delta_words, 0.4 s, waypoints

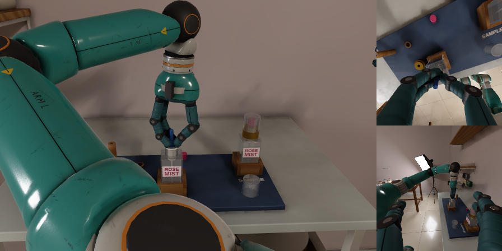R 347 108 457, -100 7 0, 0 -2 100, 126, tips 0 -75 146, 12 74 147, -12 74 147. L -25 292 561, -5 100 -2, 93 4 -37, 0, tips 0 9 145, 12 -5 146, -12 -10 147. Base. Camera 430, 1 42 91, 100 -2 0

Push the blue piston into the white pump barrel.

R right 0 L down 2 open 6t500504500i500496500m500496500 B500500500
